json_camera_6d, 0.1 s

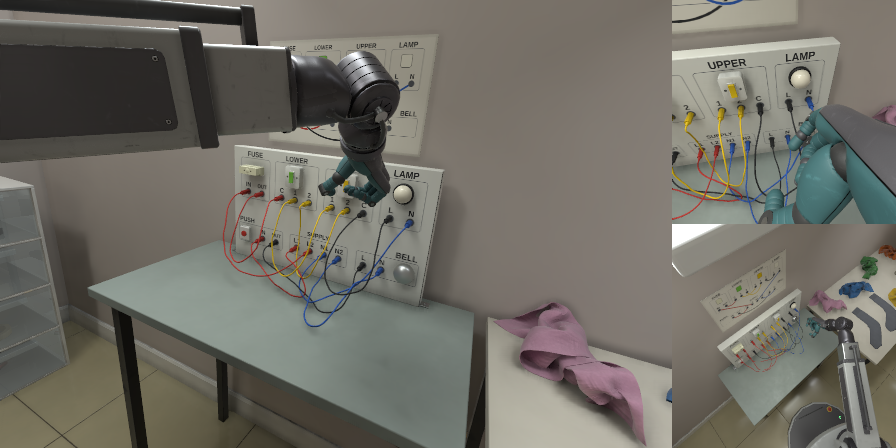R 11 -51 571, -51 60 61, 77 1 64, 26, tips 16 16 107, 16 79 106, 6 36 87, -9 31 78, -18 32 70. Base. Camera 1191, 8 -95 -29
{"arm": {"position": [0.011, -0.051, 0.571], "rotation": [-0.379, -0.800, 0.465, 0.770, 0.006, 0.638], "gripper": 0.026, "thumb": [0.016, 0.016, 0.107], "index": [0.016, 0.079, 0.106], "middle": [0.006, 0.036, 0.087], "ring": [-0.009, 0.031, 0.078], "little": [-0.018, 0.032, 0.070]}, "base": [0.000, 0.000, 0.000]}

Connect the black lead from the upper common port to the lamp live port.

{"arm": {"position": [0.008, -0.052, 0.564], "rotation": [-0.399, -0.794, 0.459, 0.752, 0.004, 0.660], "gripper": 0.037, "thumb": [0.015, 0.008, 0.116], "index": [0.015, 0.087, 0.117], "middle": [0.006, 0.036, 0.086], "ring": [-0.009, 0.031, 0.078], "little": [-0.018, 0.032, 0.071]}, "base": [0.000, 0.000, 0.000]}
